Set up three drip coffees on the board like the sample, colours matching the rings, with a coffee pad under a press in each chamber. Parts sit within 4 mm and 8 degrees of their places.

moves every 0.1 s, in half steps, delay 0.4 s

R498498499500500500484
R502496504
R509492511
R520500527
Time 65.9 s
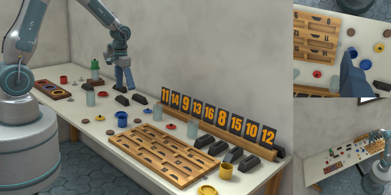C522 R472622579500600500442500581090e408498540

R534518542
R546536556
R556546565
R560548571
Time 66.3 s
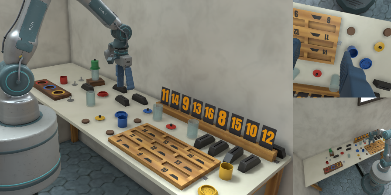C522 R473621581500600500442500581074e409498541

R560550573
R559550572
R560550571
R562548572
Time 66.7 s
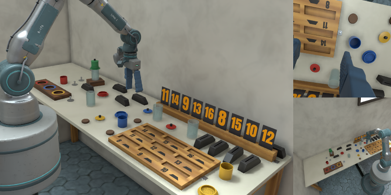C522 R484629593499600499442500581074e420506550

R562548572
R562550572502500497500
R562550572
R555546567
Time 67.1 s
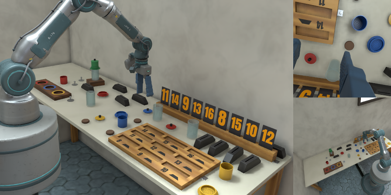C522 R497641609499600499442500581074e433520562

R546540556
R532532538
R519526521
R509516509
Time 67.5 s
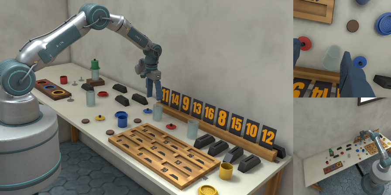C522 R511652625499600499442500581074e443539573

hold
hold
hold
hold
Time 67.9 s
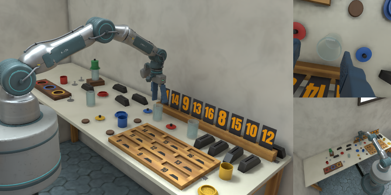C522 R517659632500600499442500581074e448554579

hold
R496496495
R496494495
hold
hold
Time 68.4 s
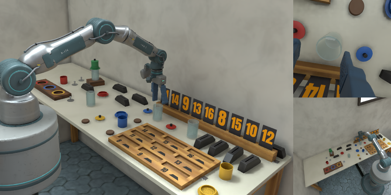C522 R517660632500600500442500581074e449555579

R498500499
R495508496
R494518495
R495534496
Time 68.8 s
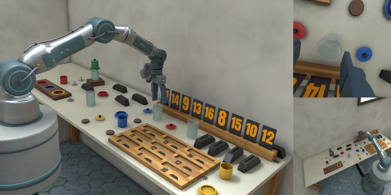C522 R517659632500600500442500581074e449554579

R497546498
R500544497
R500532497
R498514499
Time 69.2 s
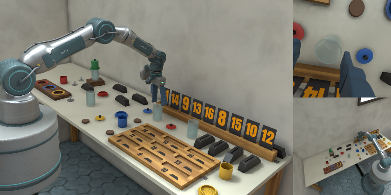C522 R516662631500600500442500581074e449555579

hold
hold
hold
R500498497500500500479
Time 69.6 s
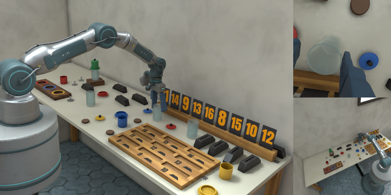C522 R517671631500600500442500581074e450560580

hold
hold
hold
hold
hold
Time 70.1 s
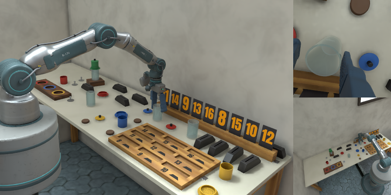C522 R516671631500600500442500581074e450560580

R497484498500500500495
R497468498
R498446499
R498430499
R498414499
